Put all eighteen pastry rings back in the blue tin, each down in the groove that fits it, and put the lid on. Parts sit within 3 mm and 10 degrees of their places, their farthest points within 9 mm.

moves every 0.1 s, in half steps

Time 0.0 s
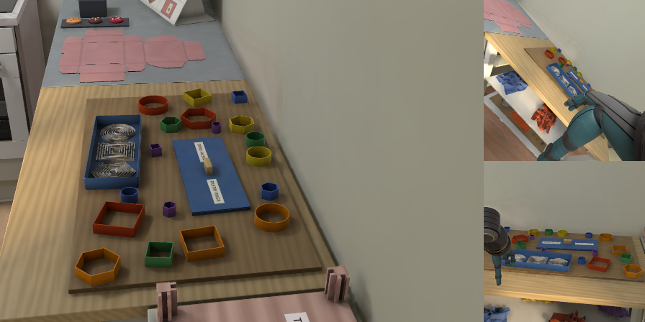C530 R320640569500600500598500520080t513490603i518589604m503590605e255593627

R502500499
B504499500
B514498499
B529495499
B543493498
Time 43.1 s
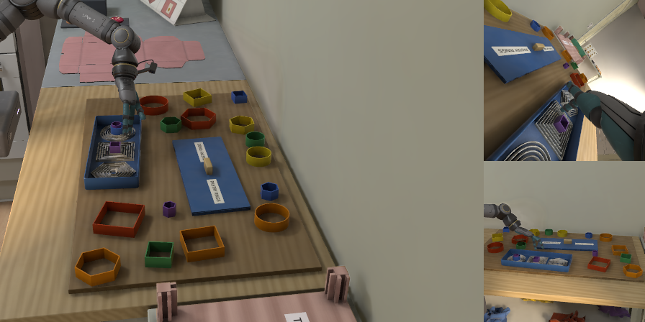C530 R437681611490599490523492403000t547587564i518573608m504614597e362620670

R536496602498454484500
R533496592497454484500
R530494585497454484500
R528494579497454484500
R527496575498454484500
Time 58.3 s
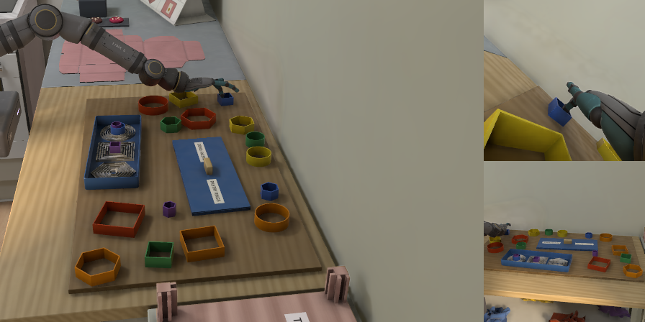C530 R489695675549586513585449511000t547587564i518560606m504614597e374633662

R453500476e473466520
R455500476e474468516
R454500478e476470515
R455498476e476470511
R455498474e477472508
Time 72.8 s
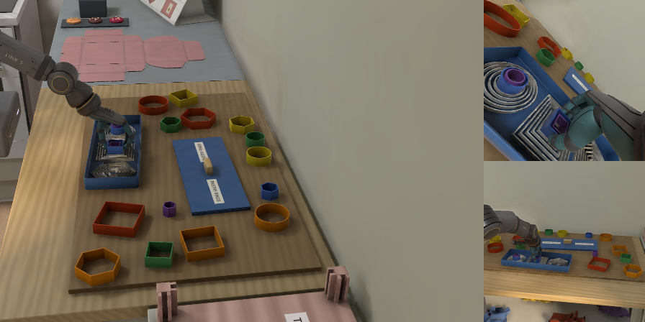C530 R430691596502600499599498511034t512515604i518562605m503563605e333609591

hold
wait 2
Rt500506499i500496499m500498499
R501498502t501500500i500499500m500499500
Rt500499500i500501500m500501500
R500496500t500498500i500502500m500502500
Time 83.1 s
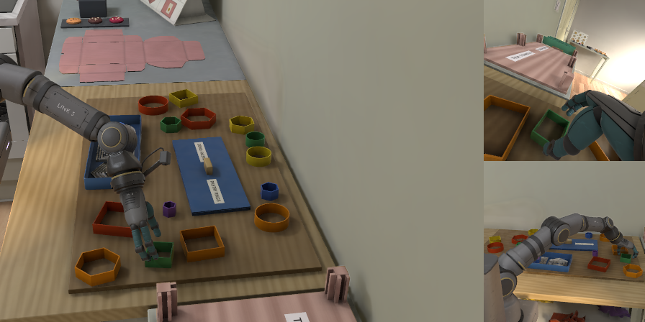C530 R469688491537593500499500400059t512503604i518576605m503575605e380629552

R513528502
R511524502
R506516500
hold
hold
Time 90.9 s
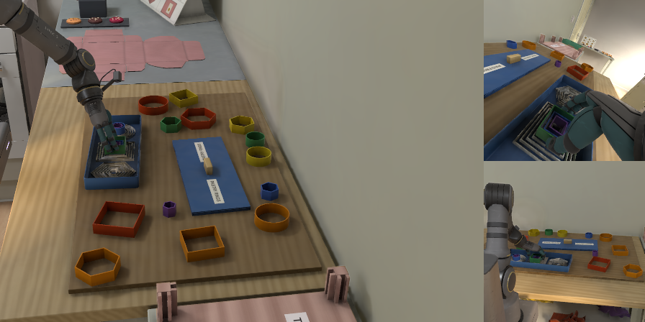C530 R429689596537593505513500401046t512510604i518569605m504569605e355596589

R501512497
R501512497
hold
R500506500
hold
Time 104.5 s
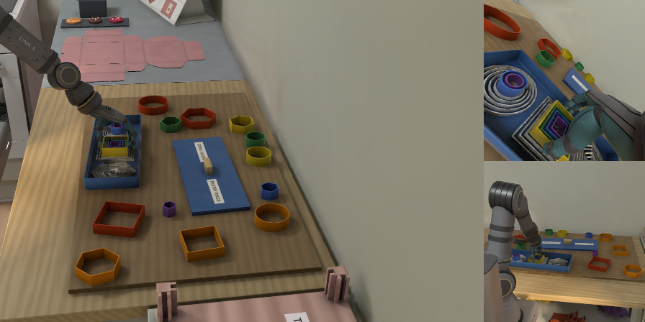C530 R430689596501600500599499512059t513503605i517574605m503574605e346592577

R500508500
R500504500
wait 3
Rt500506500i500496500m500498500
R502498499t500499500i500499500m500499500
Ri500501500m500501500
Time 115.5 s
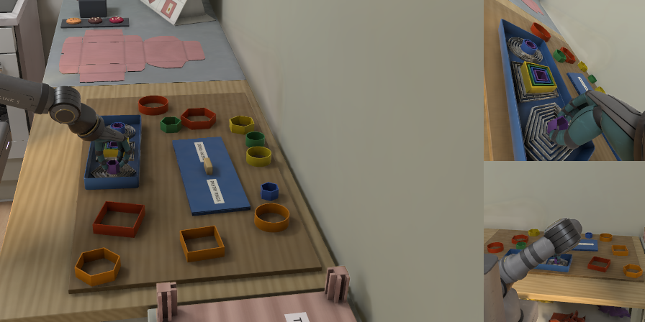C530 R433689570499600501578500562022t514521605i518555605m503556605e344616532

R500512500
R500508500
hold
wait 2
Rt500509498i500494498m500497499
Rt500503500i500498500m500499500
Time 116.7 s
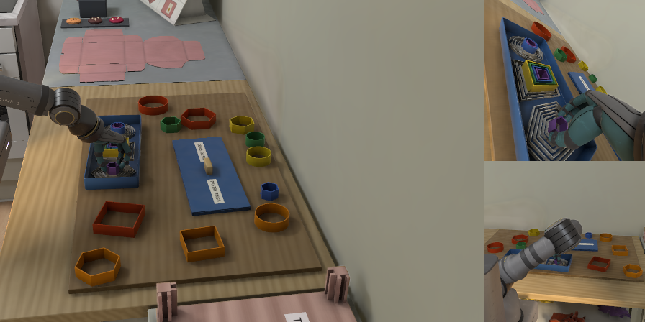C530 R433690570499600501578500562028t513518605i518558606m503559606e344617532

R502484499t500497500i500505500
R500470500m500503500
R501460502
R501456502
R501464502
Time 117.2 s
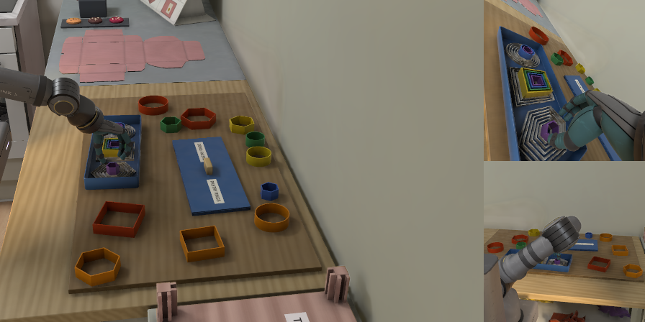C530 R433684570499600501578500562035t513515605i518563606m503563606e342615533

R502476499
Rt500501500
hold
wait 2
Rt503501500i500504500m500501500
Rt524513498i501519499m500510502
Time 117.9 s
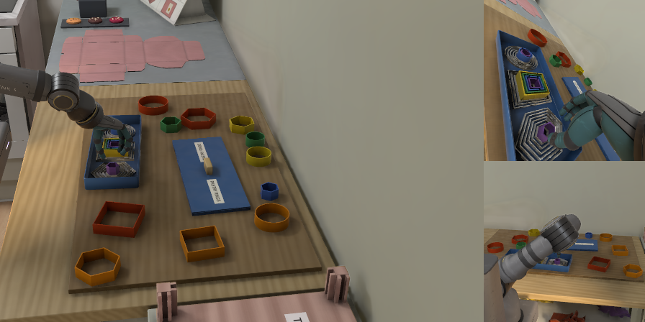C530 R433681570499600501578500562035t515516605i518564606m503563606e342614534

R500500500t541531487i503538491m500526502
Rt541548473i504547482m500554489
Rt520556463i503538480m501554481
Rt495547466i502521485m501537482
Rt486530478i501510491
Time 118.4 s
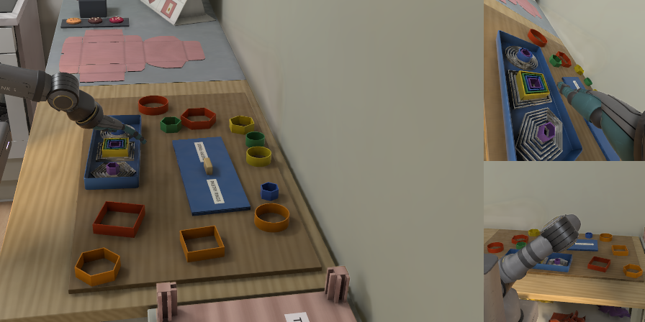C530 R433681570499600501578500562028t556579567i522616586m504624591e341614534

Rt492511492i501505495m500506493
Rt495504498i500503496m500504495
Ri498487512m500492506
Rt497501501i497487512m500488510
Ri497482514
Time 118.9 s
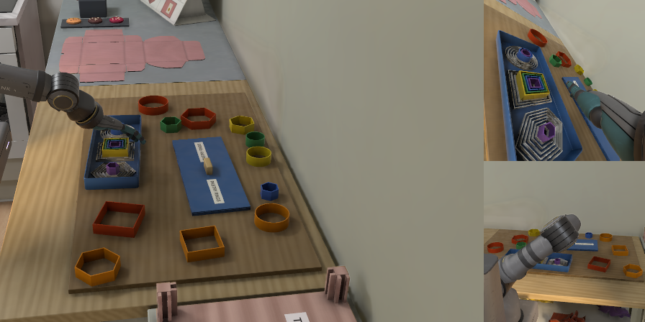C530 R433681570499600501578500562014t548587563i520608594m504618595e341614534

Ri498480511
Ri499479510
Ri499478508
hold
hold
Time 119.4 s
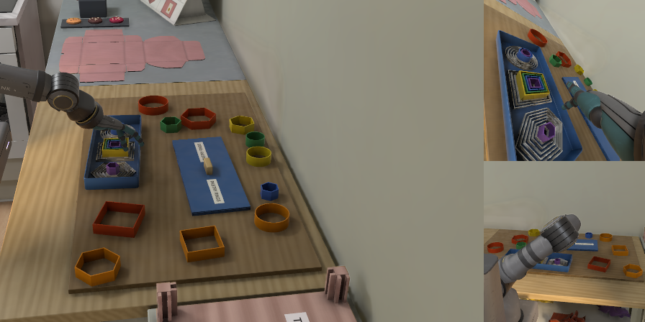C530 R433681570499600501578500562000t547587564i518578607m504615597e341614534

Ri500496500
hold
Ri500497500
Ri500493500
Ri500492499
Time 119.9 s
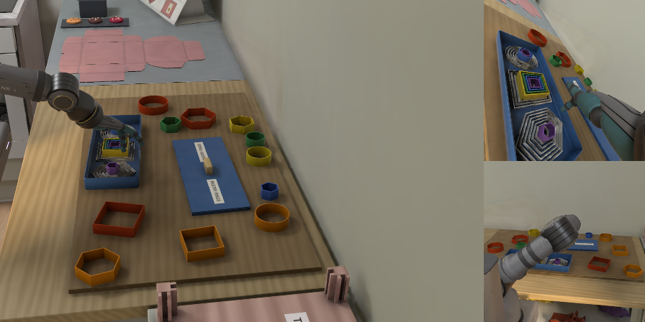C530 R433681570499600501578500562000t547587564i518571608m504615597e341614534

hold
R503500501i500495499
R511500507i500495499
R522500513
R543500525502502499500
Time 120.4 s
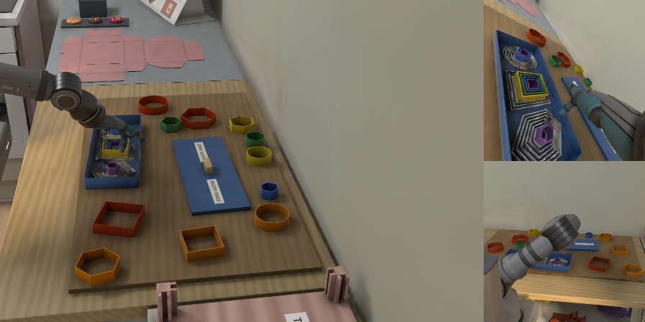C530 R435681571499600501578500562000t547587564i518563606m504615597e343614534

R563500535503506497500
R585498548504510492500
R602496559505514490500
R610494565507518485500
R615494567509522482500
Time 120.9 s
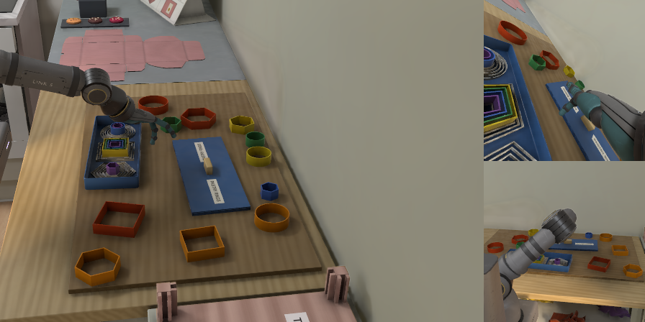C530 R454681582505600504583493556000t547587563i518562606m504615597e357615540

R615494567509524478500
R615492567508528476500
R615494567510530475500
R615494567511532473500
R615496567513534472500
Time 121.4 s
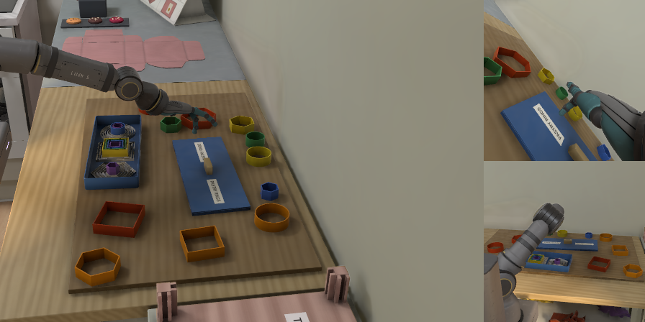C530 R478680596522597509590476537000t547587563i518562606m504615597e373616555

R615498567513534470500
R612500564513536470500
R607502562513536470500
R594504556511532471500
R579506548510528473500
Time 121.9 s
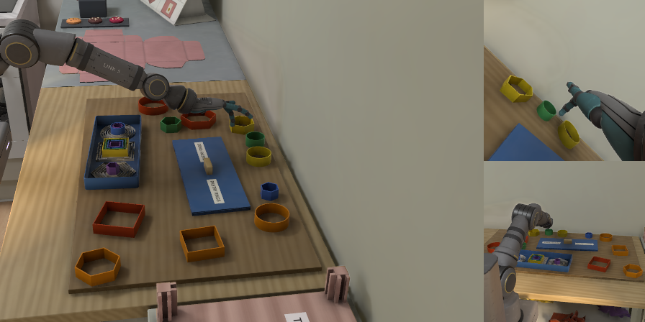C530 R500682608542590510590457512000t547587563i518562606m504615597e385621583

R558512537505520479500
R536516523504512486500
R519514510
hold
hold
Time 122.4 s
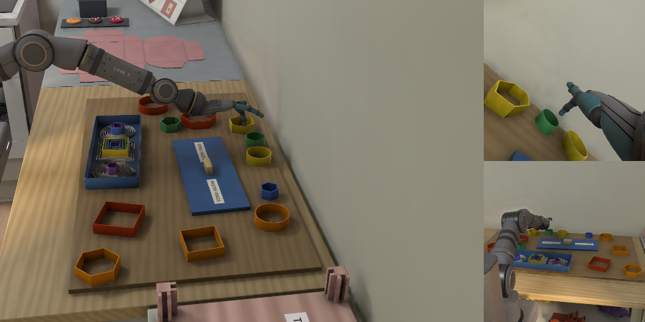C530 R506684612549587509587450505000t547587563i518562606m504615597e388630597

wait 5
R499500496
hold
hold
hold
hold
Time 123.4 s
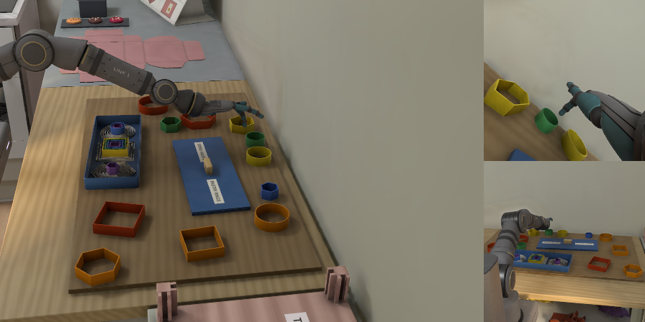C530 R506684612549587508587450505000t547587563i518562606m504615597e388630597

R506506500
R515516501
R527528503
R531536504
R523538505
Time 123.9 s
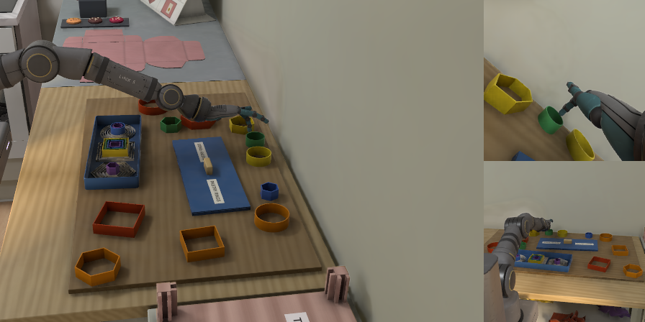C530 R510689613549587508587451505000t547587563i518562606m504615597e390636596

R513536500
R502532499
R496530499
R484522497
R470512494
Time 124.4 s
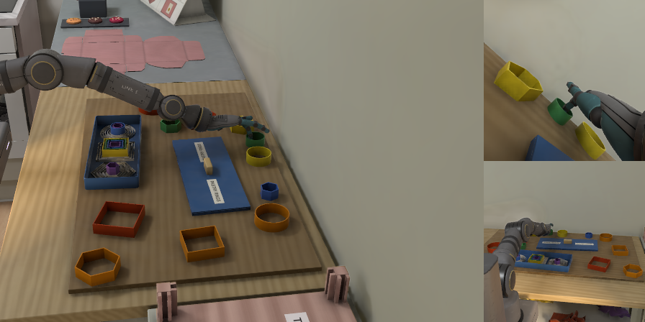C530 R510695613549587508587450505000t547587563i518562606m504615597e391641597

R459502491
R454498489
R452498490
R454498489e474458528
R465498491500502500500e481472524
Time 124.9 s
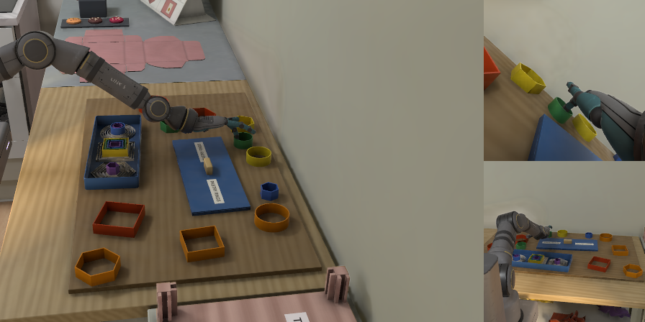C530 R501695611549586509587450505000t547587563i518562606m504615597e387631602

R479498495e488484515
R495490498e494490502
R502478499e496488495
R504460499e494480489
R502446499e490470484
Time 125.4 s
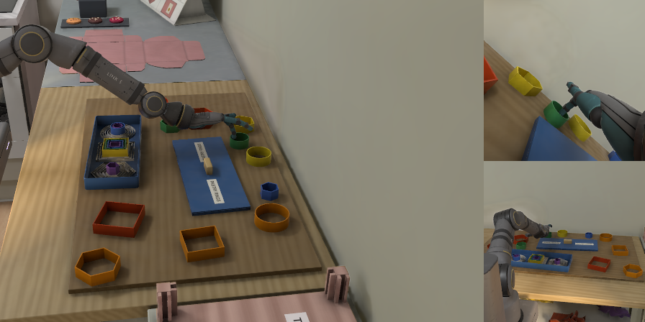C530 R500691610550586508586450504000t547587563i518562606m504615597e385628603

R500434500e487464481
R499430498e484462480
R499438498e487468481
R499452498e490476484
R501470497e494486489
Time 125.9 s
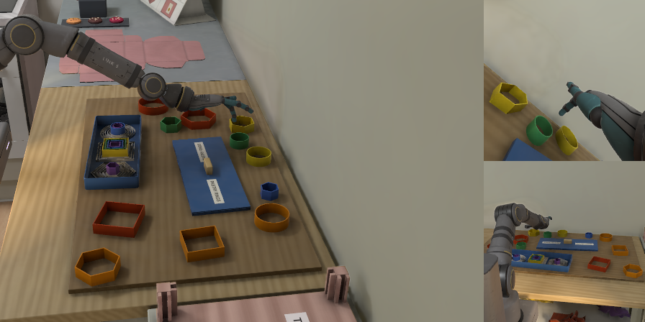C530 R499680610550586508587450504000t547587563i518562606m504615597e382621599

Re498494494
hold
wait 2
Rt504498501i500503500
Rt520481509i500515499m500499499
Rt523452523i500532493m500500496
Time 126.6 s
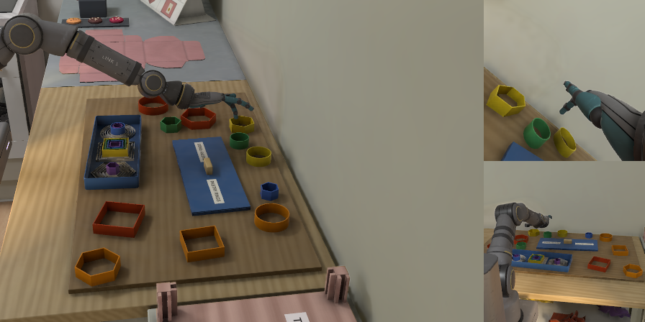C530 R500678610550586508587450504000t557579567i518570606m504614597e382620599

Rt504423532i500538489m500498495
Rt467408525i500533486m500499494
Rt445421506i500521488
Rt456450494m500498498
Rt475476490
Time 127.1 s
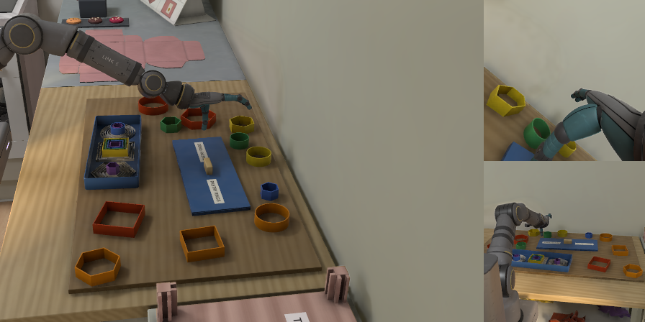C530 R500678610550586508587450504080t519474594i518610590m504612591e382620599

Rt491492493
R499500498503500501500t495521512i500494505m500493505
R503500497505504502500t497530513i500488509m500488509
R504502494510508505500t499516509i500488509m500487509
R507502491517514507500t500498499i500488508m500487508
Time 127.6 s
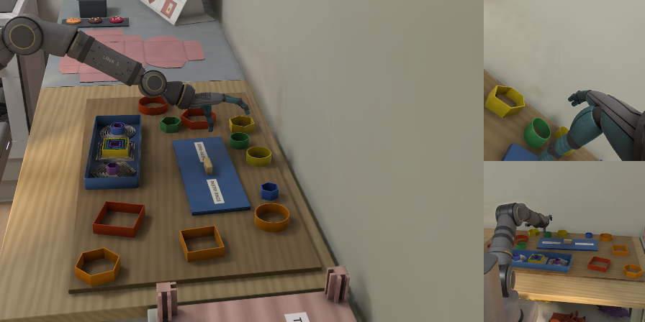C530 R500678610548587510587451500080t513492603i518600598m504599600e382620598

R507502491524518508500i500488507m500487506
R507500489531524510500t500494498i500489506m500488504
R507500491534526513500t500501500i500489504m500489502
R507500489537528514500t500506503i500489502m500491501
R507500489537528514500t500508503i500491501m500493501
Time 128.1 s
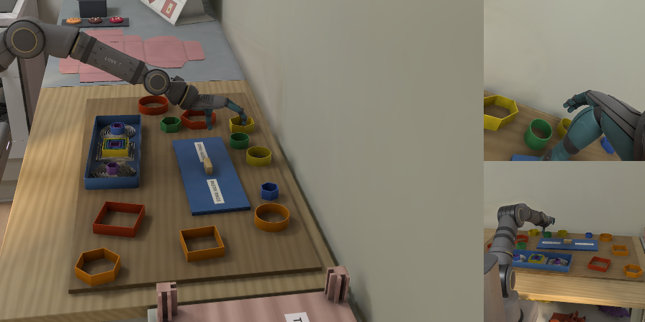C530 R501679608544587522589462475080t513487602i518582605m504583605e383622597

R507500489537530514500t500510503i500494500m499494500
R506502492537530514500t500511502i500494500m499495500
R506502492537530514500t500508501i500496500m500495500
R506504492537528514500t500506500
R505504490537528514500t500505500
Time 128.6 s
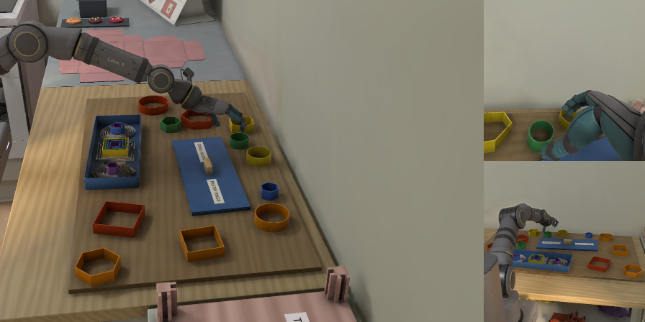C530 R503679607541584536584481449063t513500605i518576605m504576605e385624597

R504506492534528513500t500502500i500498500m500499500
R504508492530526513500t500510501i500493501m500496500
R502508495525520510500t500501500i500500501m499500500
R502508495520514508500i500502500m500501500
R501508497512508504500
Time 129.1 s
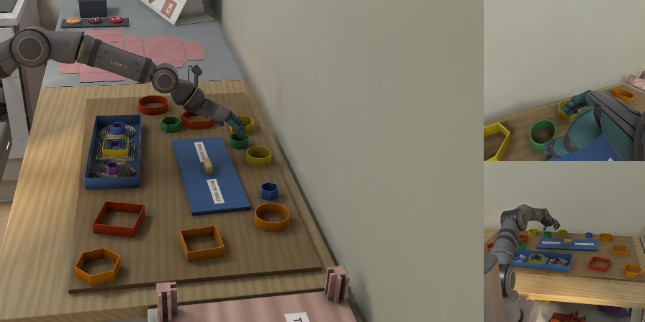C530 R503681606541579546576499435058t513504605i518575606m503575605e386627596

hold
R500502500503502501500
hold
hold
hold
R503506503
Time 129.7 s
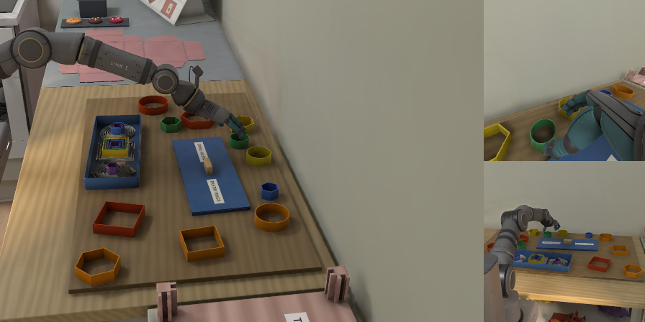C530 R503681607541579546575501434060t513503605i518576605m504575605e387628596

R507516508
R514530516
R519540523
R521538522
R520534520
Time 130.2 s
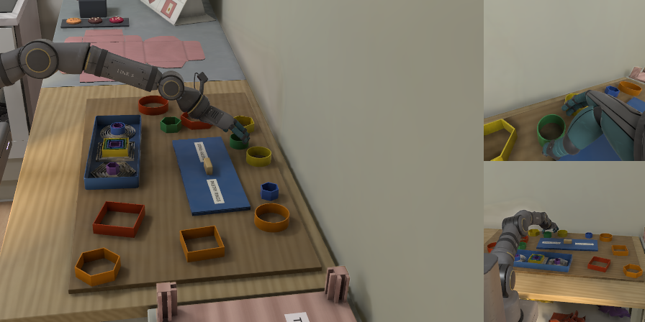C530 R506688610541579546575501434060t513503605i518576605m504576605e389635597

R514528516
R511522513
R507514508
hold
hold
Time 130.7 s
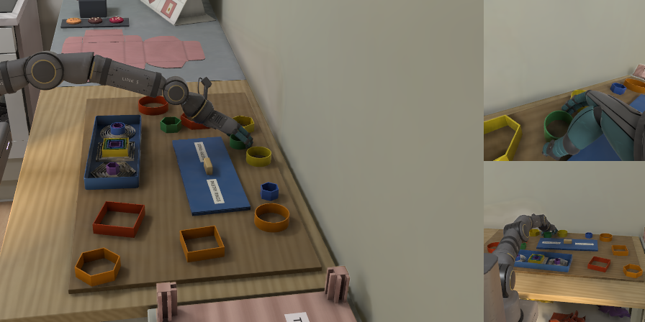C530 R508692612541579546575501434060t513503605i518576605m504576605e391642598

hold
Rt500502500i500497500m500497500
Rt500505500i500495500m500495500
Ri500495500
Rt500505500i500495500m500495500
Rt500504500i500495500m500495500
Rt500504500i500495500m500495500
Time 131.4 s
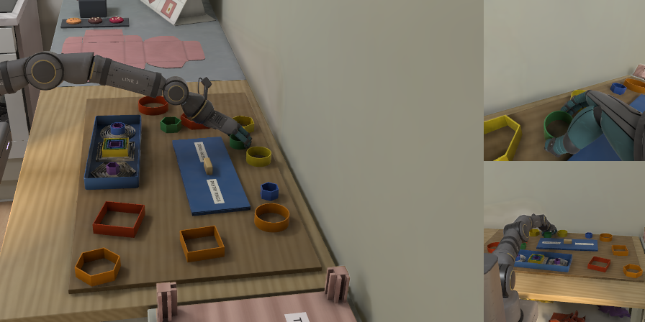C530 R508692612541579546575501434049t513508605i518570605m504569605e391642598

Rt500499500i500499500m500498500
Rt500504500i500498500
Rt500509500i500496500
Rt501513499i500494499m500498499
Rm500497499
R500488500i499492499m500495499
R499476498t500511499
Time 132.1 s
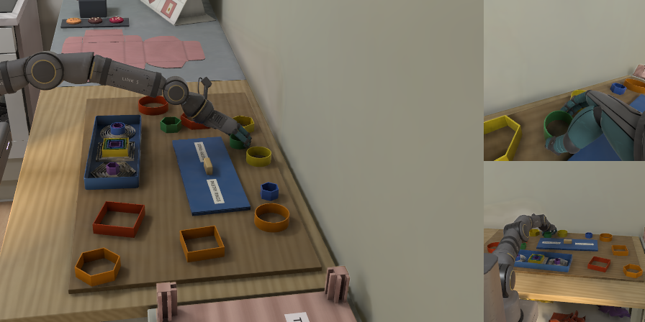C530 R508691612541579546575501434046t513510605i518568605m504569605e391642598

R497458499
R492448501500502500500
R468444505500508500500
R439448509498514501500
R404456511498522501500
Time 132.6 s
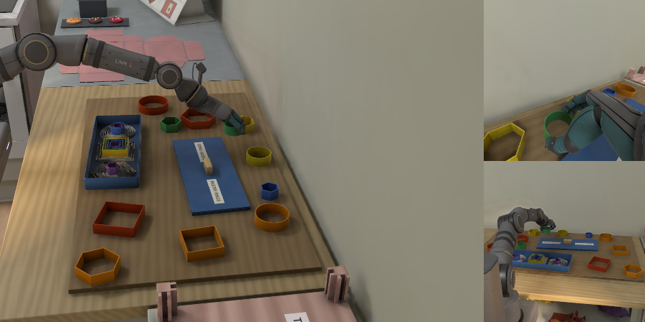C530 R503681614543579544572500430046t513509605i517568605m503568605e387632601

R383466512500526500500
R369476513500530500500
R364482512500530500500
R364486512500532500500e382450580
R364490512500532500500
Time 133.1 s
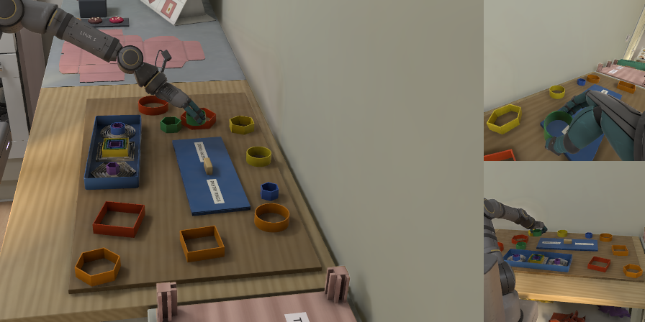C530 R479677616550578536558500419046t513509605i517568605m503568605e365614618

R365494514500532500500
R365498514500532500500
R366500516500532500500
R366502516499532503500
R367508515499532503500
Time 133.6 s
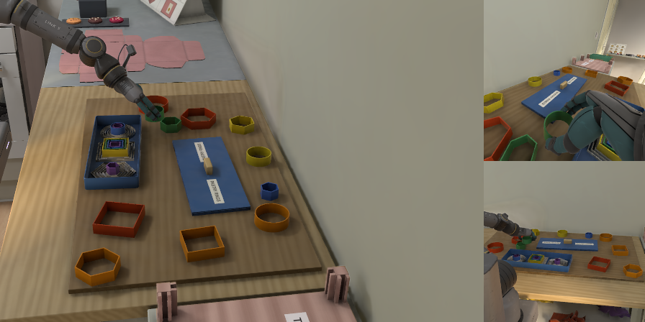C530 R449677619558578523537501407046t513509605i517568605m503568605e340611630

R370512516498530501500
R384518514500528500500
R400520512500524500500
R431524508500518500500
R457522505
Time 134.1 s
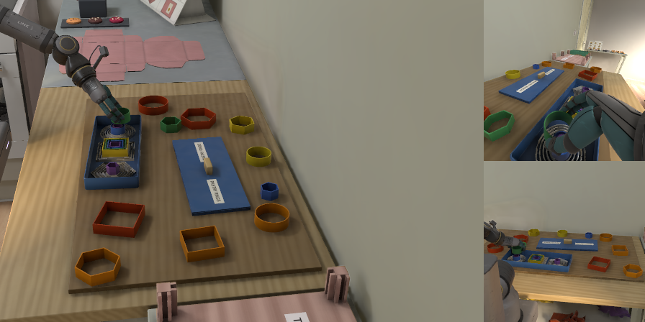C530 R428681621561578513520501402046t513509605i517568605m503568605e320615634

R480518503
hold
hold
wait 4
R504498499
hold
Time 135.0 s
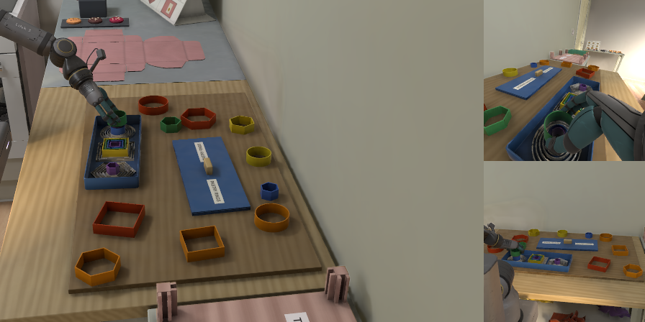C530 R426682622561578512519501402046t513509605i517568605m503568605e318617635

hold
R502500499
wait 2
R501502497
R501506497499500503500
R501510497
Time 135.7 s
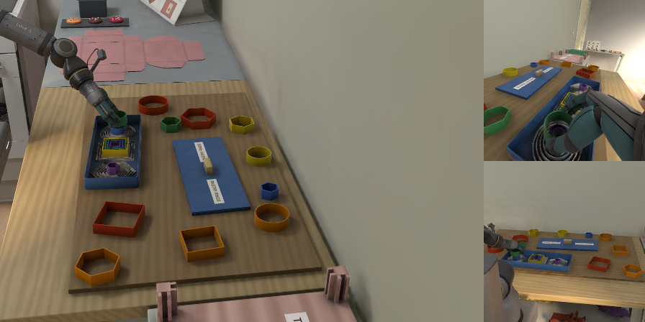C530 R426683622560579512519500402046t513509605i517568605m503568605e319617635

R501512497499500504500
R502512499
R502512499
R502512499
R501512497
